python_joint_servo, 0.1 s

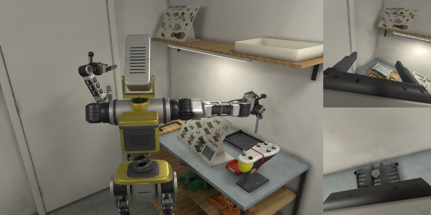R joints 38 85 -44 62 65 -55 45, 397 -764 213, 30 -51 -81, -87 -49 -1, 15. L joints 63 -2 20 124 31 -109 -18, 490 221 575, 90 -43 -7, -43 -90 -7, 110. Torso joints 482. Base. Camera -1059 -77 914, 92 -2 -38, -4 -100 -3
right.servo_j([0.662, 1.489, -0.760, 1.077, 1.137, -0.959, 0.778])
right.gripper.move(0.015)
left.servo_j([1.100, -0.043, 0.358, 2.171, 0.543, -1.904, -0.308])
left.gripper.move(0.110)
torso.move(0.482)
base.move(0.000, 0.000, 0.000)

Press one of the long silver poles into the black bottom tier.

right.servo_j([0.630, 1.484, -0.764, 0.916, 1.212, -0.904, 0.686])
right.gripper.move(0.000)
